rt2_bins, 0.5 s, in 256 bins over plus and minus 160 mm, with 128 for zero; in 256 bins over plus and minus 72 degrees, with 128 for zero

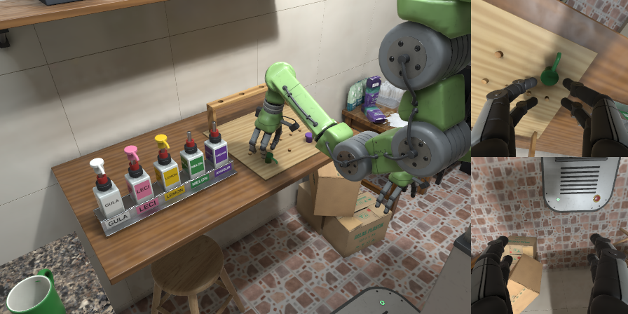R 251 -188 713, 0 0 -100, 0 100 0, 126, tips 18 -74 147, 18 74 147, -18 74 147, -18 -74 147. L 494 231 966, 17 8 -98, -42 91 0, 40, tips 18 28 147, 18 -28 147, -18 -28 147, -18 28 146. Base. Camera -244 773 1584, 70 -41 -58, -53 -85 -3

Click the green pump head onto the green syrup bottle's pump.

0 128 128 128 128 128 128 0 128 128 128 128 128 128 128 128 128 128 128 128 128 128 119 128 128 128 176 128 126 128 128 129 128 128 129 128 128 128 128 128 128 128
